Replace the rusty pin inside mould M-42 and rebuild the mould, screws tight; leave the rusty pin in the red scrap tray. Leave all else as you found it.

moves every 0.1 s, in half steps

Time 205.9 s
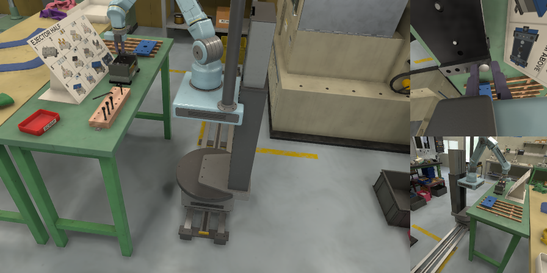C540 R399672623500600500401500514025e461567626

R502498499
R502500501
hold
hold
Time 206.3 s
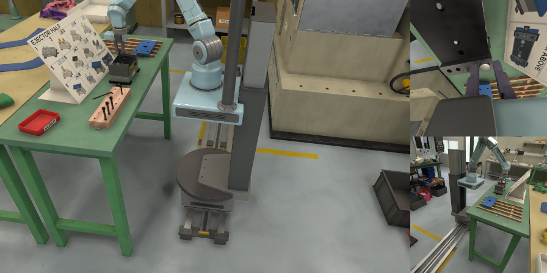C540 R400672623500600500401500514024e462567626

hold
hold
R506470500
R513438498
R518418495
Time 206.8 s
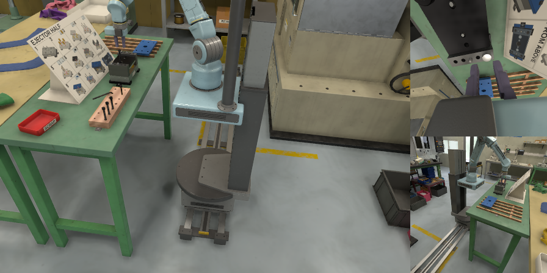C540 R402663623499600500401499514024e466564624

R516418490501502498500
R512436466501516498500
R509464436500532500500
R505486414500544500500
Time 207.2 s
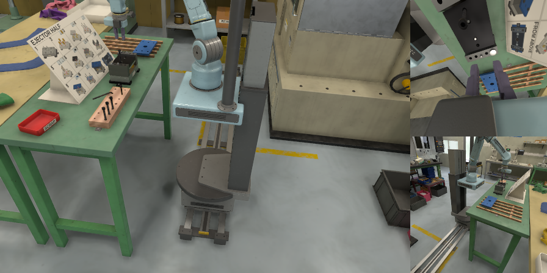C540 R404651613500600500405500530024e473556615

R505498406500548500500
R504502401500550500500
R503500401500550500500
R503502399500550500500
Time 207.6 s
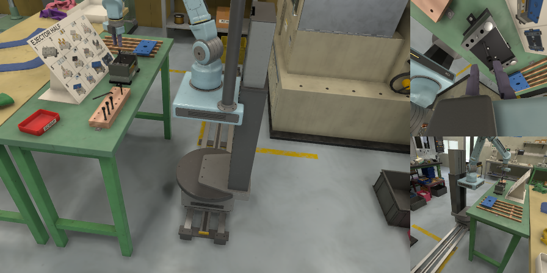C540 R405651591500600501423500563024e471553603

R503506399500548500494
R503510401500544500500
R503514401498542501500
R503516401498540501500e475506465
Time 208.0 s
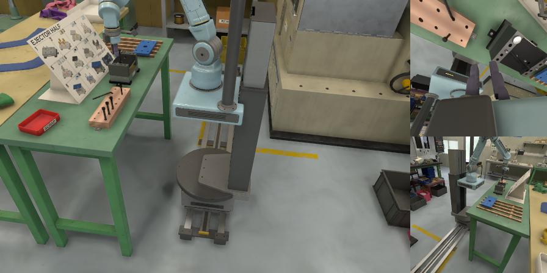C540 R405654569500600500448500585018e467553593

R503516401500540500500e472510462
R504516401500538500500e471510456
R505516399500538500500e471512452
R504518403500540500500
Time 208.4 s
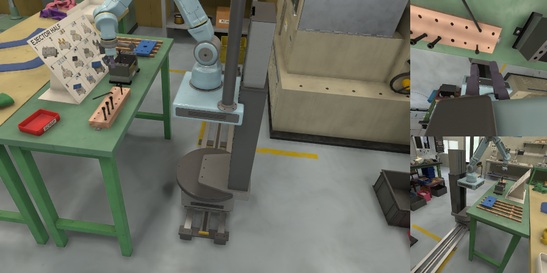C540 R406658547500600501474500597018e461555584

R503518401500540500500
R503516401500538500500
R504518403499538502500
R504522416499534502500
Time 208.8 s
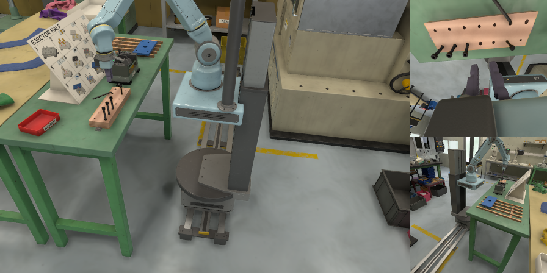C540 R407662526500600501503499600018e455559571

R504526432498530499500
R500538458498518499500
R500546479
R500530492
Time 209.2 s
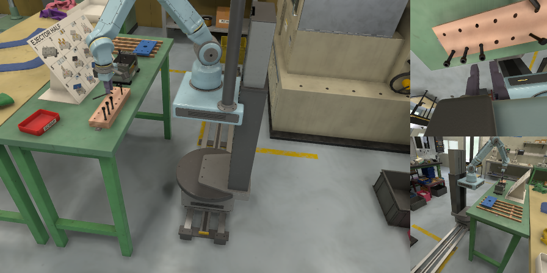C540 R407670518500600500514500599018e450564563

R501510498
hold
hold
R500512500
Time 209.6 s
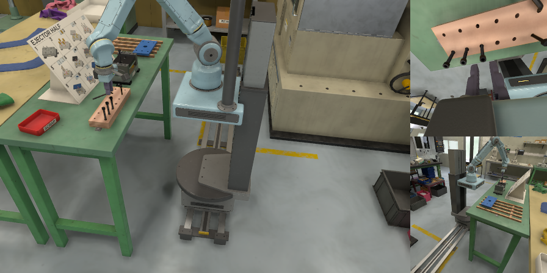C540 R407670518500600500514500599018e449564562

R500522500
R500526500
R499522502
R501518502
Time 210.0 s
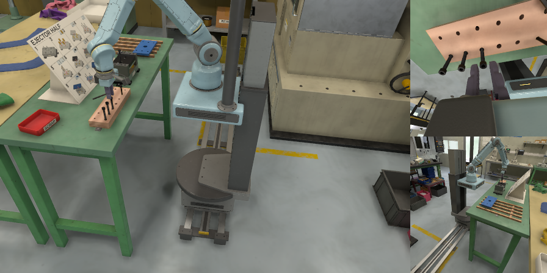C540 R407676518500600500514500599018e447567561

R501514502
R499508502
R499504502
R501500502
